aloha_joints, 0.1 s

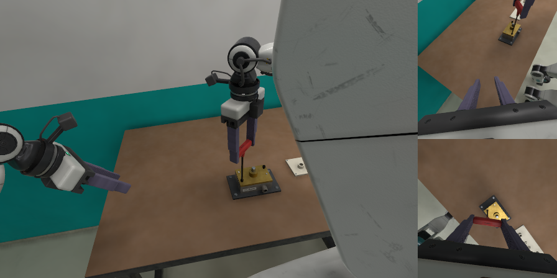R joints 113 11 -101 69 -66 93 18, 513 -39 181, -1 0 -100, 62 -79 -1, 77. L joints 56 61 -25 101 93 -97 157, 496 299 182, 30 -45 -84, -83 -56 0, 42. Torso joints 255. Base. Camera 76 136 586, 78 -15 -61, -24 -97 -8
[0.983, 1.057, -0.434, 1.758, 1.632, -1.696, 2.736, 0.33, 1.980, 0.185, -1.763, 1.200, -1.150, 1.618, 0.320, 0.60, 0.255, 0.000, 0.000, 0.000]

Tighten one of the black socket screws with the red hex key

[0.983, 1.057, -0.435, 1.757, 1.631, -1.697, 2.736, 0.33, 2.023, 0.179, -1.834, 1.205, -1.088, 1.574, 0.817, 0.52, 0.255, 0.000, 0.000, 0.000]
